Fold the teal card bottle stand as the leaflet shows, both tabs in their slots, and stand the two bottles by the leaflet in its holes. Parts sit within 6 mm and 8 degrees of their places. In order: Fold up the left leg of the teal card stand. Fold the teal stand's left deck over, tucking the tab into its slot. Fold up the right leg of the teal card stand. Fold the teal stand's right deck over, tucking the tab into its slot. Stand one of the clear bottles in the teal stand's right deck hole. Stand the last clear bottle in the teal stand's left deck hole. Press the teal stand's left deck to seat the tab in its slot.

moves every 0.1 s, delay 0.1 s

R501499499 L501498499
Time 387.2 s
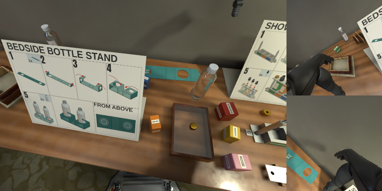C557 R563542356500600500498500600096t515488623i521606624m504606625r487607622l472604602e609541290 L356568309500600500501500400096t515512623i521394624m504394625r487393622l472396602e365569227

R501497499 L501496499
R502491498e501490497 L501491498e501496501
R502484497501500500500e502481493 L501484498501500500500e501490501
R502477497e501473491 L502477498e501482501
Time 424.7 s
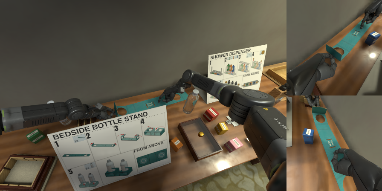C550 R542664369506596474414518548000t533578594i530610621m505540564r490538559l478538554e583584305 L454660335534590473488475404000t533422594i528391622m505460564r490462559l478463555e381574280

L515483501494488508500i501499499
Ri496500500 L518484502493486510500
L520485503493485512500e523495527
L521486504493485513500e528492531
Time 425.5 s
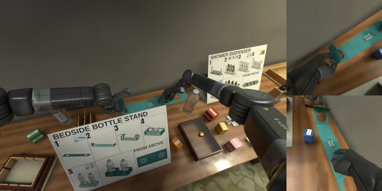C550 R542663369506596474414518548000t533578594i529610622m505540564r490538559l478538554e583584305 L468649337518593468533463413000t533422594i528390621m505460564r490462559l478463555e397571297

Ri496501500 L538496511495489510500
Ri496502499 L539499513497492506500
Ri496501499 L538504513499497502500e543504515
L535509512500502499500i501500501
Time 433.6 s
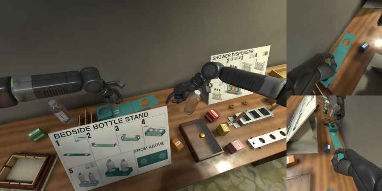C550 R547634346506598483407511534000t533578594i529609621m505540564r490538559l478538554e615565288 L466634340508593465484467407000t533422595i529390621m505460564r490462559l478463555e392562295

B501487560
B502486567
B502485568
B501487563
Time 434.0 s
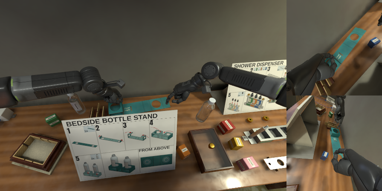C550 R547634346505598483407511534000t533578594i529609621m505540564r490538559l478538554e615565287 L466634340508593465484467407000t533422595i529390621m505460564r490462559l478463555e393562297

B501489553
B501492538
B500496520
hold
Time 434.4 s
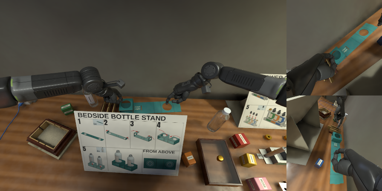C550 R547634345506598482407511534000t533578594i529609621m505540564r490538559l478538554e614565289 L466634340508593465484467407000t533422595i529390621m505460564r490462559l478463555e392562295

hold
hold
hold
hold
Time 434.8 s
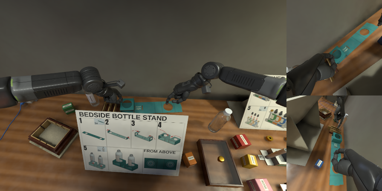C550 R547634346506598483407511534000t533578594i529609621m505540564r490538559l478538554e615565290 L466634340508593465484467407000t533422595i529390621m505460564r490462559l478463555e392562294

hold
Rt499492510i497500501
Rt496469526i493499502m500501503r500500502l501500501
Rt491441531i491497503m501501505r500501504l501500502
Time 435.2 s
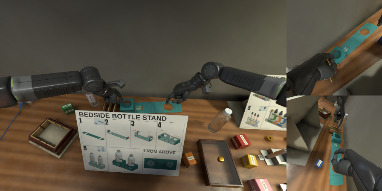C550 R547634345506598482407511534000t533574600i527610621m505540564r490538559l478538554e614565289 L466634339508593465484467407000t533422595i529390621m505460564r490462559l478463555e392562294

Rt487428520i492496502m501502508l501501503
Rt486441504i493497501m501502507r500502505l501500502
Rt490464496m500502505l501500502
Rr500501503
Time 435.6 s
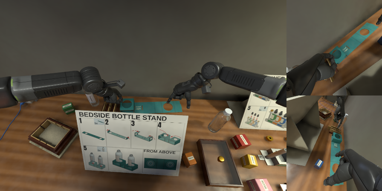C550 R547634345506598482407511534061t518498626i517606624m506542573r490540564l479538557e614565289 L466634340508593465484467407000t533422595i529390621m505460564r490462559l478463555e392562294

hold
Rl500501501
Le503487504
Le504475506
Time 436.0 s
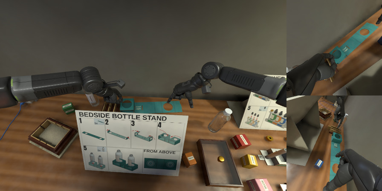C550 R547634345506598482407511534072t515488623i515606624m506543574r490540566l479539559e614565289 L466634339508593465484467407000t533422595i529390621m505460564r490462559l478463555e392562294

Rl500500501 Le507467508
Re500499500 Le510468508
Le512467508
L500499499e514469508
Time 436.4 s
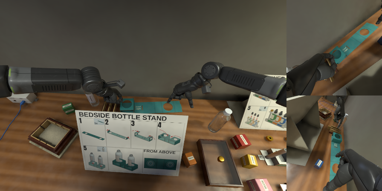C550 R547634345506598482407511534072t515488623i515606624m506543574r490540566l479539560e614564289 L466634339508593465484467407000t533422595i529390621m505460564r490462559l478463555e394551296

Le517468508
Le518468507
Le521468507
Le518474505
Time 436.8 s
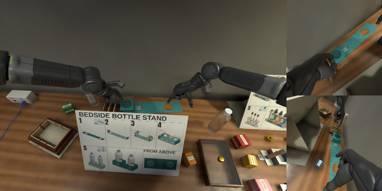C550 R547634345506598482407511534072t515488623i515606624m506543574r490540566l479539560e614564290 L466634339508593465484467407000t533422595i529390621m505460564r490462559l478463555e400539299

hold
L499499499
hold
hold
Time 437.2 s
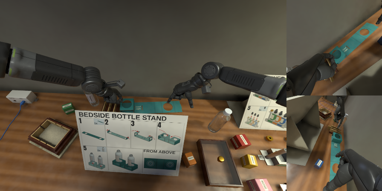C550 R547634345506598482407511534072t515488623i515606624m506543574r490540566l479539560e614564290 L466634339508593465485467407000t533422595i529390621m505460564r490462559l478463555e404533300

hold
R511511508503494503500t500503501i500497501 L521506504501506499500e508518509
R522523517507488506500t500509502i500491502 L541513509501512497500e515536516
R531533523509484508500t500511501i500489501 L556517512501515496500e523547520
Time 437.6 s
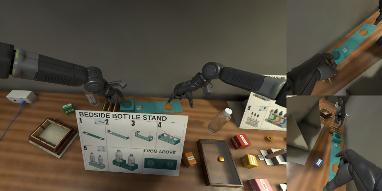C550 R550636348504599485405509530069t515489623i515604624m506543574r490540566l479539560e615565290 L471635341507594465480467408000t533422595i529390621m505460564r490462559l478463555e405534301

R531533524509484508500t500512500i500488500 L557515513501514496500e530539519
R527533520509484508500t500509497i500488492 L557513512502514497500
R520530515509485508500t500509492i500487485 L556512512502514496500
R511521507507490505500t500512485i500489484 L555514511502515496500
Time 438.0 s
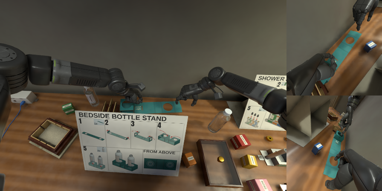C550 R560649356495600496401495510045t515504623i515585621m506543574r490540566l479539560e610575290 L492642345504594465461469413000t533422595i529390621m505460564r490462559l478463555e416549308

Rt500510485i500497492 L555515512502515496500
R499500500t500504491i501498496 L555518512503516496500
Rt499501499i500499500 L552522511502515495500
R498500499t500504500i501495498m500500498r500500499l500501499 L546531510502514496500e551542496
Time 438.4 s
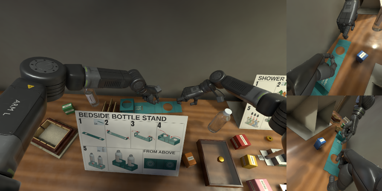C550 R562654358492600501400492503031t516515608i516578608m506543574r490540566l479539560e607580291 L513648350502594466443473423000t533422595i529390621m505460564r490462559l478463555e433561312

R497500499t500501500i500499500m500501500r499500500l500501500 L538536509502511497500e549545490
R497501500t501505497i501496498m500500499r500500499l500500499 L523534504502507498500e534540488
R497501500t501499498i500502500m500500501r500500501l500500501 L509526498e516532489
R497501499t500499499 L499517494e503519493
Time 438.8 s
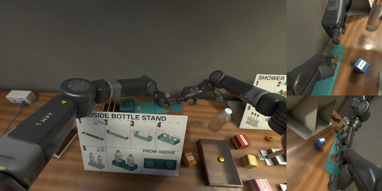C550 R561654358492600500400492503025t516519607i517574607m506544573r490540565l478539559e606580291 L526661353501594467432476431000t533422595i529390621m505460564r490462559l478463555e450577309

R496501499 L498509492e499512496
R497502499 L498503488e493508498
R497504499 L499502484i500501500e490507498
R497504500 L499501483i500503501e490505499
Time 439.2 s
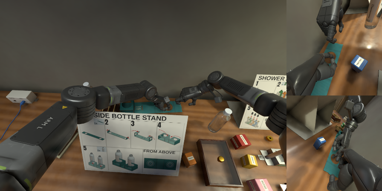C550 R560655358492600501400492503028t516517607i516577607m506543574r490540566l478539560e606581292 L526664350502595468432478430000t533422595i529387620m505460564r490462559l478463555e450583307

R496504500 L499500484e493501500
R496504500 L498497489i500504502
R495504499 L497494494i500505502
R495505500 L491488500
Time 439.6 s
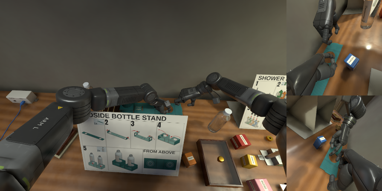C550 R559657359492600500400492503028t516517607i516577607m506543574r490540567l478539560e604582292 L526664346502595468432478430000t533422595i529390622m505460564r490462559l478463555e446583307

R496505500 L485483504i500500499
R496506500 L476482508i500498499
R494506500 L469486510500501500500
R494507500 L467491511500504500500
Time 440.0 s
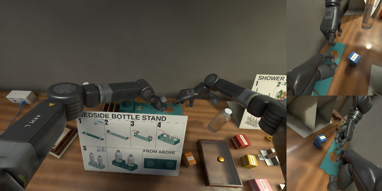C550 R558660359492600500400492503028t516517607i516577607m506543574r490540567l478539560e602584293 L520659348501595468432477430000t533422595i529391621m505460564r490462559l478463555e441580308

R494506500 L470494511500507500500
R497504499 L480497507
R498501499 L491498503
hold
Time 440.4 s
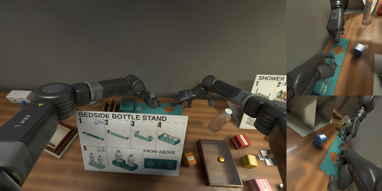C550 R557663359492600500400492503028t516517607i516577607m506543574r490540567l478539560e601585293 L511657352499595468428477435000t533422595i529390621m505460564r490462559l478463555e434580308

hold
hold
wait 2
R498498499
hold
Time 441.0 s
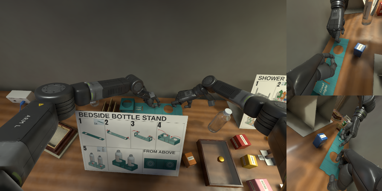C550 R556663359492600500400492503028t516517607i516577607m506543574r490540567l478539560e600585293 L511657352499595468428477435000t533422595i529390621m505460564r490462559l478463555e434580308

R498498499 L499499498
hold
R499498499
hold
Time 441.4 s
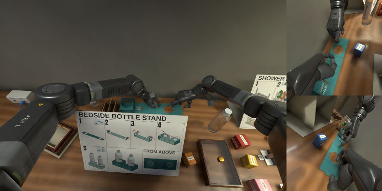C550 R556663359492600500400492503028t516517607i516577607m506543574r490540567l478539560e600585294 L511657352499595468428477435000t533422595i529390621m505460564r490462559l478463555e434580308

Le503495503
L499498499500501500500e504486505
Le506480507
Le508479507
Le510479507
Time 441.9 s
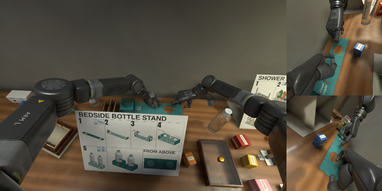C550 R556662359492600500400492503028t516517607i516577607m506543574r490540567l478539560e600585294 L510657352499595468427477436000t533422595i529390621m505460564r490462559l478463555e435575309

Le509480505
hold
L499499499e504495501
Le503500501
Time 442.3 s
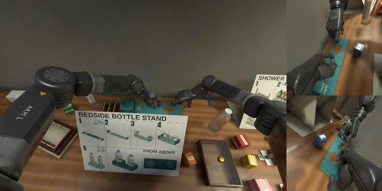C550 R556662359492600500400492503028t516517607i516577607m506543574r490540567l478539560e600585293 L510657352499595468427477435000t533422595i529390621m505460564r490462559l478463555e437568312

hold
hold
hold
R499503499 L500504495500495501500
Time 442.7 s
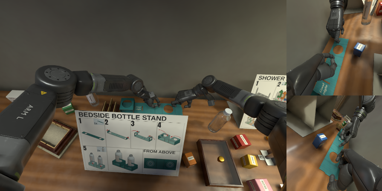C550 R556662359492600500400492503028t516517607i516577607m506543574r490540567l478539560e600585293 L510657352499595468427477436000t533422595i529390621m505460564r490462559l478463555e438568312

R499509499 L500509491501489503500e501499500
R498513499 L501512488501486504500e503498500
R499512500 L501512488502487504500e504501500
R498511500 L501513491501491503500e505505499
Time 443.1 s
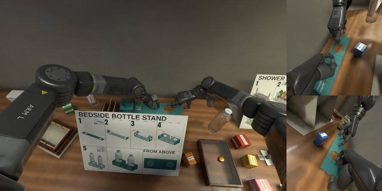C550 R556665359492600500400492503028t516517607i516577607m506543574r490540567l478539560e599587294 L511660349499595468436475428000t533422595i529390621m505460564r490462559l478463555e438567312

R498510499500500500500 L500513494e503511498
R497508499 L498509497500499500500e500510498
R495505500
R492504500
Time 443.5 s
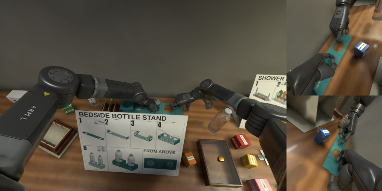C550 R556669360492600500400492503029t516517607i516577607m506543574r490540567l478539560e596589295 L511663348501596470442476422000t533422595i530391621m505460564r490462559l478463555e439569312

R490504500 Li499500500
R491501499 Li498500500
R493498499
R495492499499500504500 Li499500501
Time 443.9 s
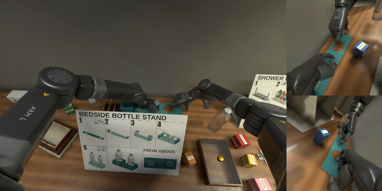C550 R554669361493600501400493504030t516515607i516577607m506543574r490540567l478539560e595589296 L511663349502596471442478422000t533422595i529391621m505460564r490462559l478463555e438569313

R495484499500500507500
R495475499500500510500t500503499 Li499498500
R492470499500499511500t500503498e511493496 Li499497499
R489469499500499509500t500504498e510492498 L498506496
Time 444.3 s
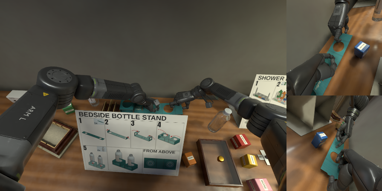C550 R554665360486599501401486504031t516514608i516577607m506543574r490540567l478539560e597589294 L511663349502596472441478422000t533422595i529392622m505460564r490462559l478463555e438569312

R485469499500499506500e510489498 Li499496499
R481471499t500504498e508490499
R478472499e506489501 Li499496498
R477475500t500502499e504490502 Li499496498
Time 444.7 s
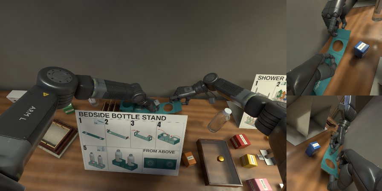C550 R549653361478598501403478503028t516517607i516577607m506543574r490540567l478539560e601585294 L511663349502596471441478422000t533422595i529392623m505460564r490462559l478463555e438569312

R478478500e502490503 Li499496498
R485487500
R496496500t500499500
R510507499
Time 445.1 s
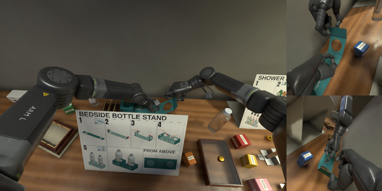C550 R542645361478597501403478503026t516519606i516577607m506543574r490540567l478539560e602581295 L512663349502596471441478422000t533422595i529391621m505460564r490462559l478463555e438569312

R521516500 Li498496499
R527521502503501498500t500499500
R526522506506501495500t500498500
R523524511509502495500
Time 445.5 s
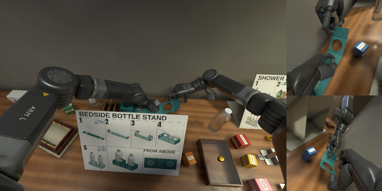C550 R549650361478598501402478503027t516518606i516577607m506543574r490540567l478539560e603583294 L512663349502596471441478422000t533422595i528391622m505460564r490462559l478463555e438569312

R517528515510502497500t500499500 Li499495498
R508529516509502500500
R502527513507501501500
R498517508504501501500 Li499495497
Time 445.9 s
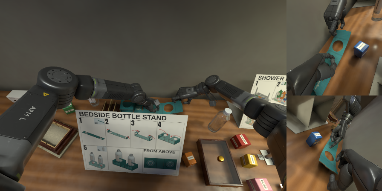C550 R556660366482598513402482503028t516517607i516577607m506543574r490540567l478539560e600588293 L512663349502596471441478422000t533422595i528391622m505460564r490462559l478463555e438569312

R499507503
hold
hold
Li499495498
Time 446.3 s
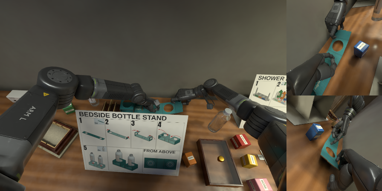C550 R556665368482597517402481503028t516517607i516577607m506543574r490540567l478539560e596591294 L512663348502596471441478422000t533422595i529390621m505460564r490462559l478463555e438569312

hold
Li499494499
R500500501
Li499496499
hold
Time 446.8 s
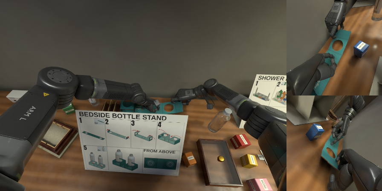C550 R556665368482597517402481503028t516517607i516577607m506543574r490540567l478539560e596591294 L512663348502596471441478422000t533422595i529387620m505460564r490462559l478463555e438569312

hold
Li499500500
hold
R495501500503500499500 Li499501501
R486503502507501497500e506498497
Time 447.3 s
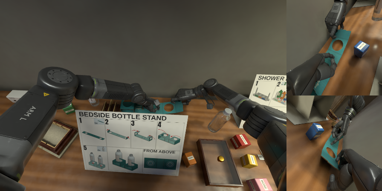C550 R556665369482597517402481503028t516517607i516577607m506543574r490540567l478539560e596591294 L512663348502596471441478422000t533422595i529387620m505460564r490462559l478463555e438569312

R481505502507501492500e506495499 Li498502501
R484504502504501486500 Li498501500
R490504500501500482500
R494503500500500481500 Li498502501
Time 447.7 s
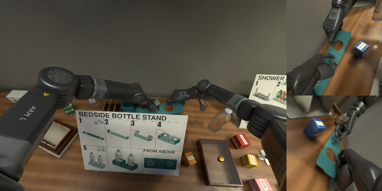C550 R550667370494597524400493503028t516517607i516577607m506543574r490540567l478539560e597589294 L512663349502596471441478422000t533422595i529388620m505460564r490462559l478463555e438569312

R494502499500500480500 Li498503501
R492499499500500479500
R488496499499500479500i499502502 Li498504501
R483496499499500480500i499504503e477478521 Li498504502
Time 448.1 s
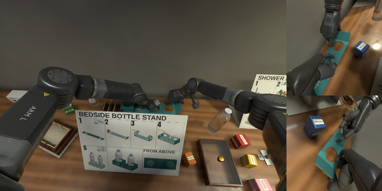C550 R549667370520595524402519503028t516516607i517574606m506543574r490540567l478539560e595583299 L512663349502596471441478422000t533422595i529388620m505460564r490462559l478463555e438569312

R480496500499500485500i499505503e476483518
R477498500500500493500i499506502
R476501500500500503500i499507502 Li499504502
R477504499500500512500i499508502
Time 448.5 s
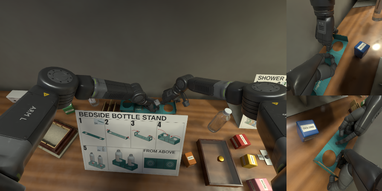C550 R544666370534591523406534503028t516516607i516575607m506543574r490540567l478539560e588576305 L512663349502596471442478422000t533422595i528390621m505460564r490462559l478463555e438569312

R482506499500500517500i499506502
R486506499500500520500 Li499503501
R490506499501500520500t500502500i500499500r500500499l501500499
R494507499501500520500t500504500i501496499m500500497r500500497l501500498
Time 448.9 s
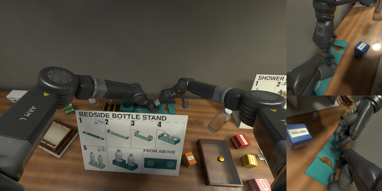C550 R537668371513596523401512503030t516516607i516579608m506543574r490540566l478539560e589583303 L512663349502596471442478422000t533422595i529390622m505460564r490462559l478463555e438569312

R497506499501500516500t500504499i501495498l501500497
Rt499500500i500501500m500500501r500500501l500500501
R499502499499500500500t500499500i500502500
R503493499499499490500 Li500504501
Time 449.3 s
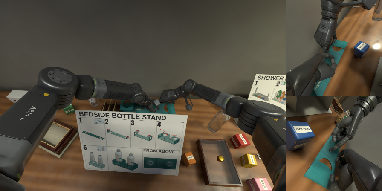C550 R535668371497597525400496504027t515518606i516576607m506543573r490540565l479539559e590590299 L511663349502596472442478422000t533422595i528389621m505460564r490462559l478463555e438569313

R511482498499500487500e511471509
R519472497 Li500504501
R523470495500500500500 L499503496
R524472493500500506500 L500499498e502505499
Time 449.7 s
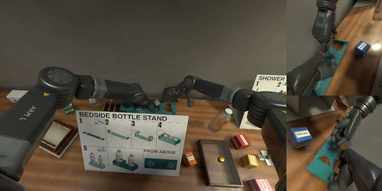C550 R541661369509597524400508504029t516516607i516577607m506543574r490540566l479539560e595581300 L512663349502596471441478422000t533422595i530390621m505460564r490462559l478463555e439569312

R522476493498502508500 L501494499i498504502e500506499
R520480490495507507500 L501487500i499504502e499502500
R517483489492512505500 L497479500499501501500
R515485487489515504500 L491474500500502500500i500498499
